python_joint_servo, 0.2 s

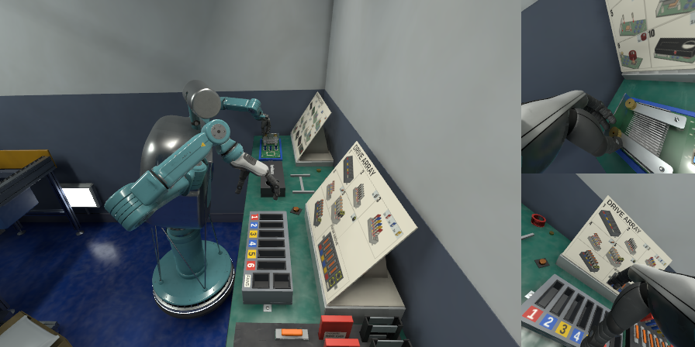R joints 85 118 -21 134 106 -89 47, 339 -419 240, 0 0 -100, 94 -35 0, 96, tips 15 -12 123, 21 106 124, 4 106 125. L joints 135 79 -113 117 59 -90 90, 525 457 71, 1 -1 -100, -61 -80 0, 24, tips 16 -27 125, 24 -66 126, 6 -66 125. Torso joints 134. Base. Camera 255 -1069 701, 13 85 -52, 99 -17 -3
right.servo_j([1.477, 2.067, -0.375, 2.341, 1.846, -1.549, 0.814])
right.gripper.move(0.096)
right.move_thumb(0.015, -0.012, 0.123)
right.move_index(0.021, 0.106, 0.124)
right.move_middle(0.004, 0.106, 0.125)
left.servo_j([2.357, 1.372, -1.979, 2.042, 1.037, -1.572, 1.572])
left.gripper.move(0.024)
left.move_thumb(0.016, -0.027, 0.125)
left.move_index(0.024, -0.066, 0.126)
left.move_middle(0.006, -0.066, 0.125)
torso.move(0.134)
base.move(0.000, 0.000, 0.000)

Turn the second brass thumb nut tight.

right.servo_j([1.477, 2.067, -0.369, 2.336, 1.850, -1.552, 0.812])
left.servo_j([2.320, 1.168, -1.992, 1.887, 1.170, -1.843, 2.081])
left.gripper.move(0.025)
left.move_thumb(0.015, -0.026, 0.125)
left.move_index(0.024, -0.067, 0.126)
left.move_middle(0.007, -0.067, 0.125)
torso.move(0.133)
